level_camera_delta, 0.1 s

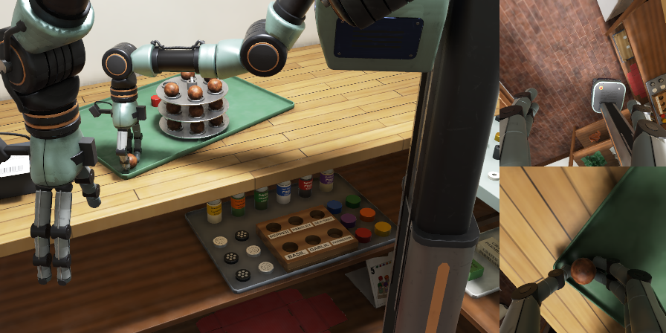R -285 734 1225, -2 99 -14, 9 14 99, 29, tips 0 -24 145, 12 23 146, -12 23 146. L -220 467 607, 0 100 0, 9 0 100, 126, tips 0 75 145, 12 -74 147, -12 -74 147. Base. Camera 1620, 0 52 85, 100 1 0

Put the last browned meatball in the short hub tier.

R499481504500500500484t500507497i500494499m500495498 L500500500500500500500 B500500500
